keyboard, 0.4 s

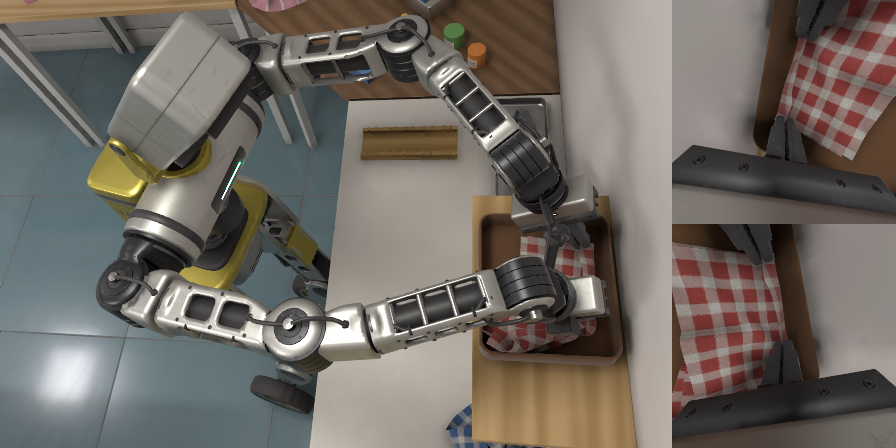R 211 889 289, 50 86 11, 86 -50 -10, 2. L 224 888 404, 48 85 -21, -86 51 9, 2. Base. Camera 1222, -15 88 46, 98 17 0

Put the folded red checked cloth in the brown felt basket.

R> d1 r1 w1 z15 L> d1 r2 j1 z15
